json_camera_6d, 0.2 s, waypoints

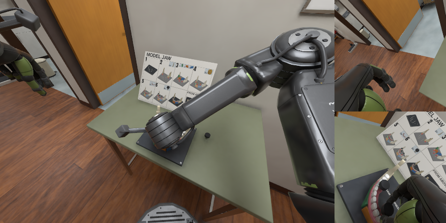R -26 97 469, 0 68 73, -5 -73 68, 10, tips 15 29 124, 16 64 125, 6 45 63, -10 43 56, -22 41 51. L -387 -76 362, -1 71 71, 54 60 -59, 40, tips 15 -19 125, 24 -74 126, 6 -74 125, -10 -40 66, -22 -39 59. Base. Head -3 44. Camera 1354, 0 -72 -70
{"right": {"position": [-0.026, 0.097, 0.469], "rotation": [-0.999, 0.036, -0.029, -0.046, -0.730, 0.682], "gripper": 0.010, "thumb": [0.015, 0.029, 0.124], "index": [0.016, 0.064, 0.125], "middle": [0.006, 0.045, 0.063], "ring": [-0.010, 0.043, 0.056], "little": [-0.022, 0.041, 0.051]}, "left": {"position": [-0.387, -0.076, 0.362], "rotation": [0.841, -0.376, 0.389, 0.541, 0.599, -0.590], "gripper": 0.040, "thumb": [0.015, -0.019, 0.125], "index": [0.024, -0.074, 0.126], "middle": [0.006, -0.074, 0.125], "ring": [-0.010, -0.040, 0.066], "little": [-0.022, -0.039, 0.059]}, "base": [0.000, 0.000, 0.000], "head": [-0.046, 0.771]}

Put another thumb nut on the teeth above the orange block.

{"right": {"position": [-0.026, 0.098, 0.469], "rotation": [-0.999, 0.036, -0.026, -0.045, -0.730, 0.682], "gripper": 0.000, "thumb": [0.016, 0.044, 0.120], "index": [0.018, 0.050, 0.121], "middle": [0.006, 0.045, 0.063], "ring": [-0.011, 0.042, 0.056], "little": [-0.021, 0.041, 0.051]}, "left": {"position": [-0.387, -0.076, 0.361], "rotation": [0.841, -0.376, 0.390, 0.541, 0.600, -0.589], "gripper": 0.040, "thumb": [0.015, -0.019, 0.125], "index": [0.024, -0.075, 0.126], "middle": [0.006, -0.075, 0.126], "ring": [-0.010, -0.041, 0.066], "little": [-0.022, -0.040, 0.059]}, "base": [0.000, 0.000, 0.000], "head": [-0.045, 0.771]}
